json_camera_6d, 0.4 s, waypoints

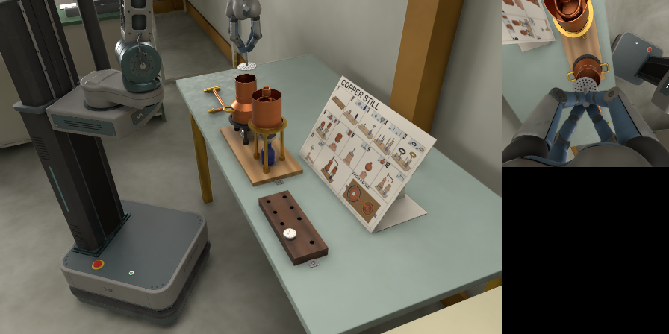R -16 -380 1294, 5 80 60, -78 -34 52, 7, tips 0 -12 157, 13 0 157, 0 15 157, -13 0 156. Base. Camera 1534, -4 -80 -60
{"arm": {"position": [-0.016, -0.380, 1.294], "rotation": [-0.625, 0.494, -0.604, -0.779, -0.344, 0.525], "gripper": 0.007, "thumb": [0.000, -0.012, 0.157], "index": [0.013, 0.000, 0.157], "middle": [0.000, 0.015, 0.157], "ring": [-0.013, 0.000, 0.156]}, "base": [0.000, 0.000, 0.000]}

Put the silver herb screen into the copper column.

{"arm": {"position": [-0.021, -0.355, 1.300], "rotation": [-0.626, 0.490, -0.607, -0.779, -0.347, 0.522], "gripper": 0.000, "thumb": [0.000, 0.003, 0.148], "index": [-0.010, 0.000, 0.143], "middle": [0.000, -0.009, 0.143], "ring": [0.009, 0.000, 0.143]}, "base": [0.000, 0.000, 0.000]}
